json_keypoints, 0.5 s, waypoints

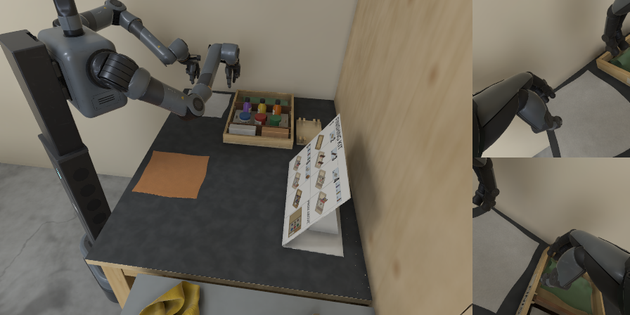R 686 -74 971, -2 2 -100, 81 59 -1, 41, tips 16 18 124, 26 76 125, 6 76 124, -13 41 67. L 574 78 973, 3 -3 -100, -81 -59 -1, 42, tips 16 -18 123, 26 -76 125, 6 -76 124, -13 -40 67. Base. Camera -276 -1140 1679, 53 56 -64, 73 -68 1
{"right": {"points": [688.8, -75.5, 1091.4, 661.7, -91.8, 971.7, 711.1, -55.6, 971.2], "thumb": [16.3, 18.2, 123.8], "index": [26.2, 76.1, 124.6], "middle": [5.6, 75.8, 124.1], "ring": [-13.1, 40.6, 66.9]}, "left": {"points": [570.3, 81.2, 1092.8, 549.4, 59.5, 972.7, 599.2, 95.6, 973.3], "thumb": [16.4, -18.0, 123.4], "index": [26.2, -75.9, 124.8], "middle": [5.6, -76.1, 124.4], "ring": [-13.1, -40.0, 66.6]}, "base": [0.0, 0.0, 0.000]}

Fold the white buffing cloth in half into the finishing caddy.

{"right": {"points": [675.9, -29.7, 1038.6, 648.3, -45.7, 918.8, 698.5, -10.1, 918.3], "thumb": [16.3, 17.9, 123.8], "index": [25.8, 76.2, 124.5], "middle": [5.6, 75.9, 124.1], "ring": [-13.4, 40.6, 67.0]}, "left": {"points": [561.8, 130.6, 1041.2, 540.3, 109.3, 921.1, 590.4, 144.5, 921.5], "thumb": [16.4, -17.7, 123.4], "index": [25.8, -75.9, 124.8], "middle": [5.6, -76.2, 124.4], "ring": [-13.3, -40.8, 66.4]}, "base": [0.1, 0.0, 0.000]}
